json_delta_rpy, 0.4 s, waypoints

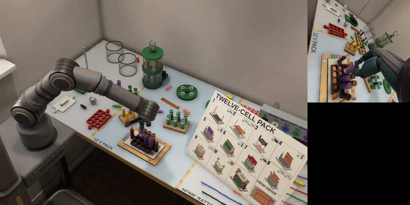R 335 -314 945, 0 0 -100, 71 71 0, 6, tips 14 26 104, 13 53 105, 5 37 56. Base. Camera -459 -913 2029, 60 40 -69, 56 -83 0

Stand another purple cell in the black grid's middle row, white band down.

{"arm": {"position": {"x": 0.0, "y": 0.0, "z": -46.0}, "rotation": {"roll": 0.3, "pitch": -0.1, "yaw": 0.0}, "grip": 0.00, "thumb": {"thumb_x": -1.0, "thumb_y": 3.0, "thumb_z": -1.0}, "index": {"index_x": 0.5, "index_y": -4.2, "index_z": -1.1}, "middle": {"middle_x": 0.4, "middle_y": 0.2, "middle_z": -0.3}}, "base": {"forward": 0.1, "left": 0.4, "turn_left": 0.0}}
